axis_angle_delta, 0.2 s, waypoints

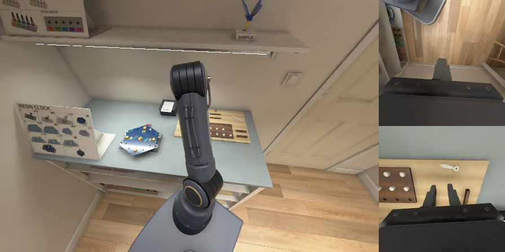R 316 -525 79, -1 0 -100, 81 58 0, 26. L 171 379 252, 1 0 -100, -48 88 0, 0. Base. Head -54 49. Camera 18 -64 686, 39 -53 -75, -81 -59 0

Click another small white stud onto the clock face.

right position: -4.4 -3.5 -0.1; rotation: 0.01 0.00 -1.00 7.9
left position: 0.0 0.0 0.0; rotation: 0.97 -0.26 -0.04 0.1
base: 0.0 0.0 0.0
head: 0.1 0.0
